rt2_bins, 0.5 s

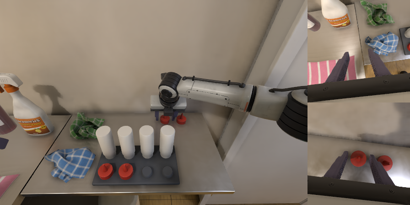R 636 -52 929, 42 0 -91, 0 -100 0, 62. L 372 408 1090, 42 0 -91, 0 -100 0, 55. Base. Head 0 37. Camera 157 0 1379, 80 0 -60, 0 -100 0

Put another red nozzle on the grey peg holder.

0 128 128 127 128 128 128 140 128 128 128 128 128 128 146 128 128 128 128 128
